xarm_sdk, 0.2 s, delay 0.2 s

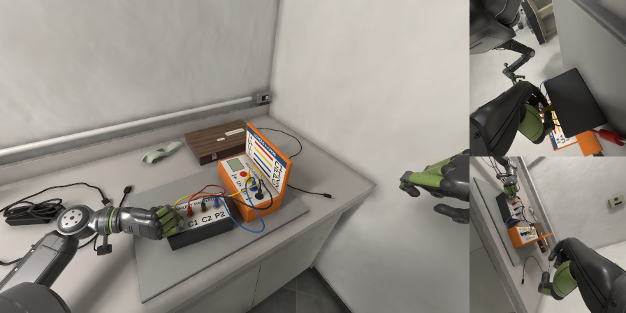R 385 -197 1191, 48 12 -87, 25 93 27, 14, tips 17 27 106, 17 68 108, 6 44 74, -10 40 66, -21 39 60. L 340 270 1001, 89 -39 -23, 39 92 -6, 0, tips 18 -36 105, 19 -56 107, 7 -45 62, -11 -43 55, -22 -42 50. Base. Camera 102 29 1439, 74 26 -63, 33 -94 0
right.set_servo_cartesian([385.2, -197.5, 1191.3, 162.7, 24.2, 157.4])
right.set_gripper_position(122)
right.move_thumb(17.3, 26.8, 106.3)
right.move_index(17.2, 67.6, 107.5)
right.move_middle(6.3, 43.5, 74.0)
right.move_ring(-9.6, 40.1, 66.3)
right.move_little(-21.1, 38.9, 59.6)
left.set_servo_cartesian([339.9, 270.4, 1001.1, -165.6, 76.0, 171.2])
left.set_gripper_position(0)
left.move_thumb(17.8, -35.9, 104.9)
left.move_index(18.6, -56.2, 107.1)
left.move_middle(6.6, -44.8, 62.3)
left.move_ring(-10.6, -43.0, 55.3)
left.move_little(-22.1, -41.7, 50.4)
base.move(0.0, 0.0, 0.0)

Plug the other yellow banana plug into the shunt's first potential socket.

right.set_servo_cartesian([385.2, -197.4, 1191.1, 162.7, 24.2, 157.4])
right.set_gripper_position(124)
right.move_thumb(17.0, 26.5, 106.7)
right.move_index(16.8, 67.4, 107.5)
right.move_middle(6.3, 43.8, 73.3)
right.move_ring(-9.7, 40.1, 65.5)
right.move_little(-20.8, 38.8, 59.7)
left.set_servo_cartesian([340.3, 270.8, 1004.8, -165.9, 76.3, 170.9])
left.move_thumb(19.8, -56.8, 92.0)
left.move_index(23.6, -35.2, 93.1)
left.move_middle(6.5, -44.8, 62.3)
left.move_ring(-10.3, -43.3, 55.3)
left.move_little(-21.5, -41.7, 50.9)
base.move(0.0, 0.1, 0.0)
